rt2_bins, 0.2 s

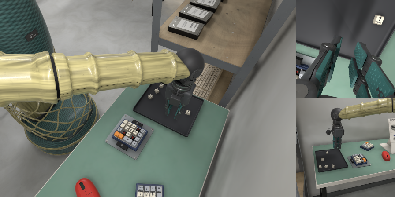R 868 -48 86, -1 0 -100, 100 -5 -1, 24. Camera 905 -425 658, -21 55 -81, 92 39 3

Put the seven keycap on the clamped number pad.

0 150 148 118 128 128 132 200
